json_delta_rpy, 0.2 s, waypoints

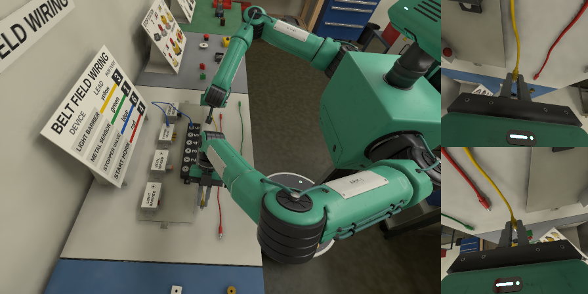R 584 -252 907, 6 -65 -76, 100 4 5, 11. L 592 243 907, 9 64 -76, -100 8 -5, 12. Base. Camera 577 526 1591, -5 -61 -79, -100 -2 7

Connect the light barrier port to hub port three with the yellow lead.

{"right": {"position": {"x": 0.8, "y": 16.7, "z": 8.0}, "rotation": {"roll": 6.0, "pitch": -2.1, "yaw": -6.4}, "grip": 0.00}, "left": {"position": {"x": 7.4, "y": -0.9, "z": 8.1}, "rotation": {"roll": -5.9, "pitch": -2.1, "yaw": 6.8}, "grip": 0.00}, "base": {"forward": 0.0, "left": 0.2, "turn_left": 0.0}}
